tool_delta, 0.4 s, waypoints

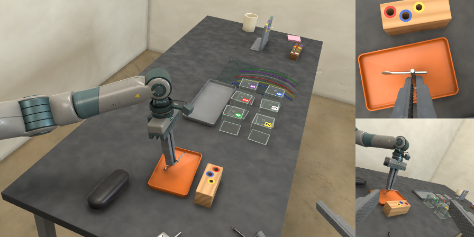R 281 558 455, -36 7 93, 88 -31 36, 128. L 43 733 816, 21 98 -8, -34 0 -94, 7. Camera 791, 5 58 82, 100 -9 0

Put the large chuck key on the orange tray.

R500500500500500500500 L510500531501504500497
